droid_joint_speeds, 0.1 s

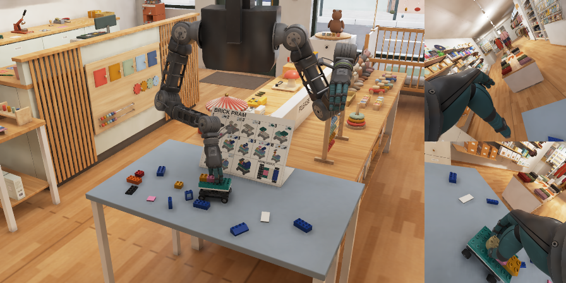R joints 10 18 -53 103 5 -68 39, 393 10 100, -15 4 -99, 94 33 -13, 24, tips 14 26 124, 24 64 126, 6 65 125, -10 43 56. L joints 2 26 36 134 44 -90 -4, 449 437 466, 34 -1 -94, -94 0 -34, 96, tips 15 12 123, 21 -106 124, 4 -106 125, -13 -107 122. Torso joints 522. Base. Camera 1817 449 959, -86 -28 -42, -30 95 -2

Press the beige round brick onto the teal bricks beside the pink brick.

[-0.16, 0.10, -0.05, 0.09, -0.43, 0.28, 0.17, 0.91, 0.000, 0.000, 0.000, 0.000, 0.000, 0.000, 0.000, 0.000, 0.000, 0.000, 0.000, 0.000, 0.00, 0.00, -0.01, 0.00, -0.01, 0.00, 0.00, 0.00, 0.000, 0.000, 0.000, 0.000, 0.000, 0.000, 0.000, 0.000, 0.000, 0.000, 0.000, 0.000, 0.000, 0.000, 0.000, 0.00]
